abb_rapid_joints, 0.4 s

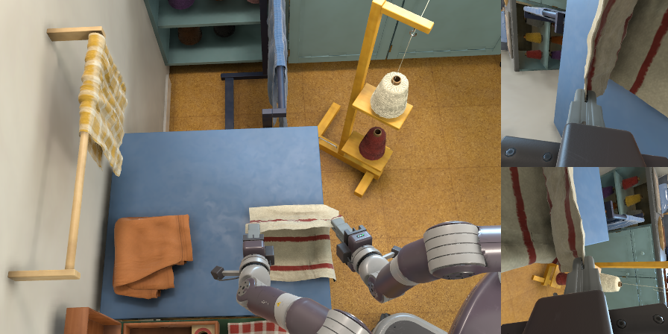R joints -33 27 48 99 71 -56 -86, 474 -135 924, 71 -49 -52, 30 -46 84, 2. L joints -6 57 20 65 -84 -41 -43, 649 -22 924, 44 -71 -55, -29 47 -83, 2. Torso joints 730. Base. Camera 398 307 2246, 24 -33 -91, -87 -50 -5
T_ROB_R: MoveAbsJ [-32.6,26.6,47.7,98.5,71.4,-56.5,-85.7], vmax, fine, tool0;
T_ROB_R: g_MoveTo 2.0;
T_ROB_L: MoveAbsJ [-6.2,57.4,19.6,64.8,-84.3,-41.2,-42.6], vmax, fine, tool0;
T_ROB_L: g_MoveTo 2.0;
Set_torso [729.6];
Set_base [0.0,0.0,0.0];

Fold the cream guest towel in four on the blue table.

T_ROB_R: MoveAbsJ [-38.3,30.9,48.1,95.9,75.7,-54.6,-82.6], vmax, fine, tool0;
T_ROB_R: g_MoveTo 3.0;
T_ROB_L: MoveAbsJ [-3.2,57.3,22.1,66.8,-85.1,-41.6,-46.5], vmax, fine, tool0;
T_ROB_L: g_MoveTo 3.0;
Set_base [0.1,0.0,0.0];
